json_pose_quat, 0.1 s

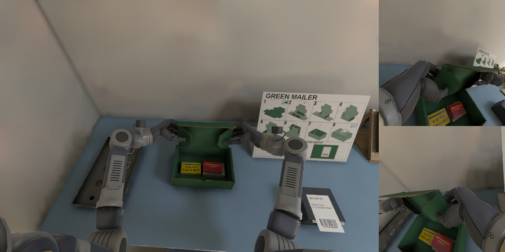R 530 -111 960, -8 90 -43, 99 10 2, 22, tips 14 32 123, 21 68 125, 4 70 125, -13 68 122, -28 69 110. L 529 52 961, -8 -90 -43, -99 10 -2, 23, tips 14 -31 122, 21 -68 125, 4 -69 125, -13 -67 122, -28 -69 109. Base. Camera 111 5 1503, 65 4 -76, 6 -100 0
{"right": {"position": [0.530, -0.111, 0.960], "rotation": [0.390, -0.563, -0.632, -0.364], "gripper": 0.022, "thumb": [0.014, 0.032, 0.123], "index": [0.021, 0.068, 0.125], "middle": [0.004, 0.070, 0.125], "ring": [-0.013, 0.068, 0.122], "little": [-0.028, 0.069, 0.110]}, "left": {"position": [0.529, 0.052, 0.961], "rotation": [0.388, 0.564, -0.631, 0.365], "gripper": 0.023, "thumb": [0.014, -0.031, 0.122], "index": [0.021, -0.068, 0.125], "middle": [0.004, -0.069, 0.125], "ring": [-0.013, -0.067, 0.122], "little": [-0.028, -0.069, 0.109]}, "base": [0.000, 0.000, 0.000]}

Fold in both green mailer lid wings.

{"right": {"position": [0.533, -0.105, 0.960], "rotation": [0.394, -0.561, -0.629, -0.367], "gripper": 0.021, "thumb": [0.015, 0.031, 0.123], "index": [0.021, 0.066, 0.125], "middle": [0.004, 0.068, 0.124], "ring": [-0.013, 0.065, 0.122], "little": [-0.028, 0.067, 0.109]}, "left": {"position": [0.532, 0.046, 0.961], "rotation": [0.392, 0.560, -0.631, 0.366], "gripper": 0.021, "thumb": [0.015, -0.032, 0.123], "index": [0.021, -0.066, 0.124], "middle": [0.004, -0.068, 0.125], "ring": [-0.013, -0.065, 0.122], "little": [-0.028, -0.067, 0.109]}}
